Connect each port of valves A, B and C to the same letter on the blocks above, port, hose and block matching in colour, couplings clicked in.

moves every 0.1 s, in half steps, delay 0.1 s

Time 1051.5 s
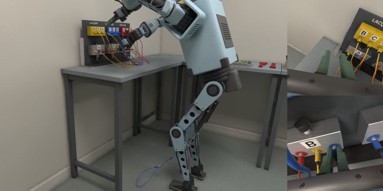C515 R449534725430559541551500586011e549469736 L440485636420558516519500598024e478442551

R504500497500500500500
R504500497
hold
hold
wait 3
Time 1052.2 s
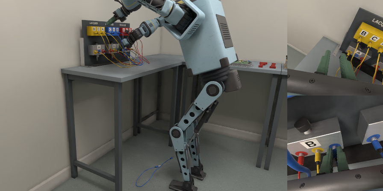C515 R449534725430559541550500586011e549468736 L440485636420558516519500598024e478442551

hold
R505500498501500498513
hold
R503498499500500500500
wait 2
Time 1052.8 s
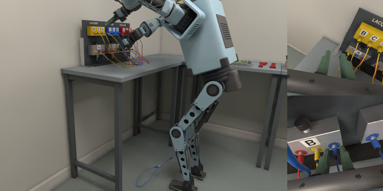C515 R450534725431560541550500586024e549468736 L440485636420558516519500598024e478442551

hold
hold
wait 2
R501500498
R515488492
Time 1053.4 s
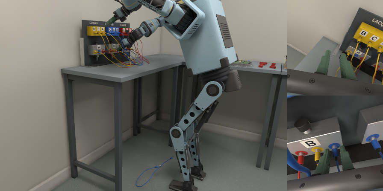C515 R450534725431559541550500586024e549468736 L440485636420558516519500598024e478442551

R531476482
R550466471
R565466462
R574470458
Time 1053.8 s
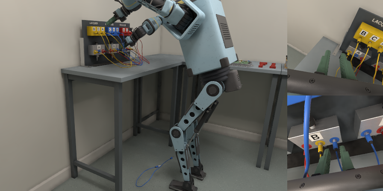C515 R458529720430559540550500586024e552464739 L440485636420558516519500598024e478442551

R577480455502502501500e518472513
R579486456e511478505
R581486457e513476506
R581482461499502502500
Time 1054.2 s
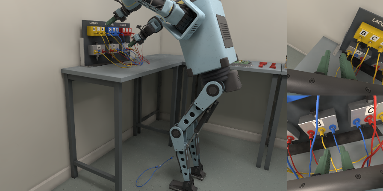C515 R475524710430559541551500586024e556458742 L440485636420558516519500598024e478442551

R576478466
R564482473
R547486480502500501500
R525494490
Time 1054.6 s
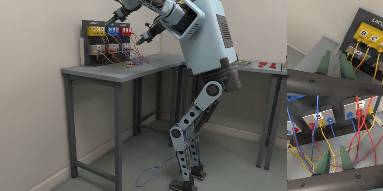C515 R490520704430558542551500586024e558454743 L440485636420558516519500598024e478442551

hold
hold
hold
hold
B495501500
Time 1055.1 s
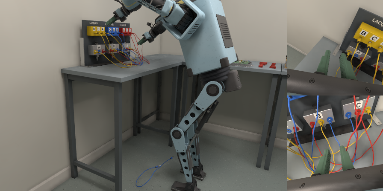C515 R492519703430557542551500586024e559454743 L440485636420558516519500598024e478442551

B486504500
B476507500
B467509500
B459511501
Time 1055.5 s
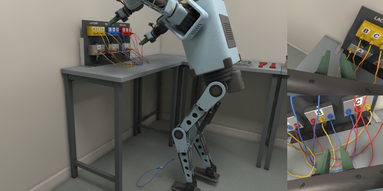C515 R496520698430558542551500586024e562454739 L445485631420558515519500598024e481442547

B451513501
B445515501
B440516501
B437517501
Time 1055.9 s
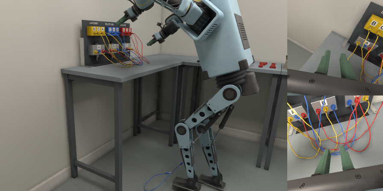C515 R512520681430557542551500586024e577454724 L461485615420558515519500598024e496442532

B435517501
B434518501
B434518501
B437517500
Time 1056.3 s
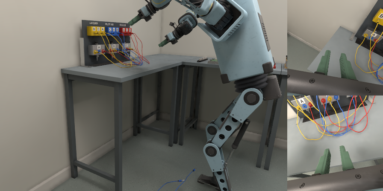C515 R532519659429557542551500586024e597454703 L481485593420558515519500598024e517442511

B441516500
B446515501
B452513501
B459511501
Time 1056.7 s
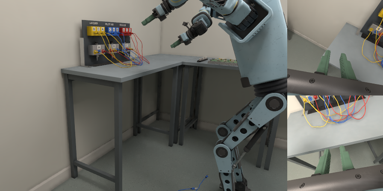C515 R550519640429557541551500586024e615454683 L500485573420558515518500598024e536442491

B467508500
B477506500
B487504500
hold
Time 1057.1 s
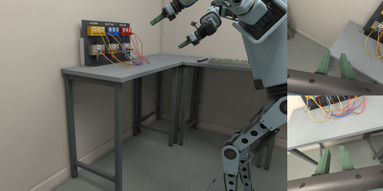C515 R560519630429557541551500586024e626454672 L509485563419557515518500598024e547442480

hold
hold
hold
hold
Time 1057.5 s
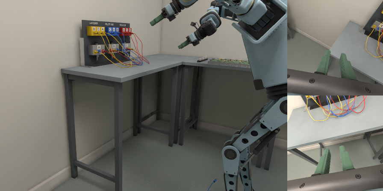C515 R559520631429557541551500586024e626454671 L509485564420558515518500598024e547442479

hold
hold
hold
R504508502496504498500 L504514497498502495500
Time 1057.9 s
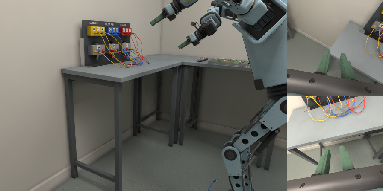C515 R560519630429557541551500586024e627454671 L509485564420558515518500598024e547442479

R510518507492508494500 L510532494496504489500
R516536512486514491500 L514560489493506481500
R524548516481520489500 L520582485491508473500
R527558517476524484500 L524596483488512470500
